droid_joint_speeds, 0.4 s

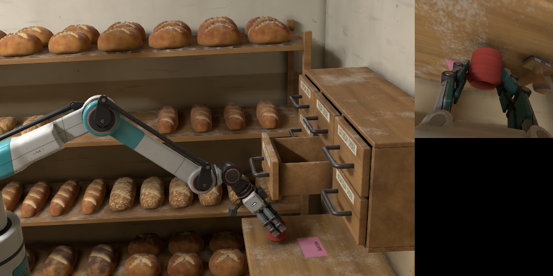R joints -14 71 130 -9 53 15, 951 202 75, 61 3 -79, -4 100 0, 63. Torso joints 262. Camera 728 -1411 958, 0 95 -33, 100 -2 -5

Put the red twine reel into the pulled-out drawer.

[0.00, -0.10, 0.04, 0.01, -0.03, 0.00, 0.56, 0.000]
